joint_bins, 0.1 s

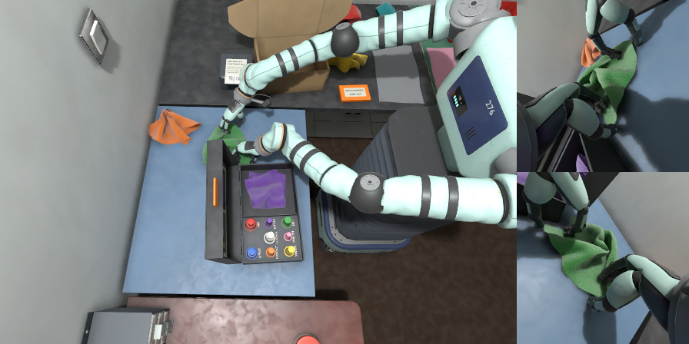R joints 64 27 -51 38 95 -47 -12, 667 -150 13, 0 10 -100, 83 56 5, 33, tips 12 16 104, 17 61 105, 3 61 105. L joints 78 9 -85 47 54 -59 76, 626 -24 14, 10 16 -98, -97 25 -5, 31, tips 12 -17 104, 18 -61 105, 3 -61 105. Torso joints 265. Base. Camera 600 379 870, -2 -39 -92, -100 1 2

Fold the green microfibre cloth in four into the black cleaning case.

129 127 129 126 129 128 127 75 128 128 128 128 127 128 128 127 128 128 127 128 127 128 129 127 68 128 128 128 128 128 128 128 129 128 128 128 128 128
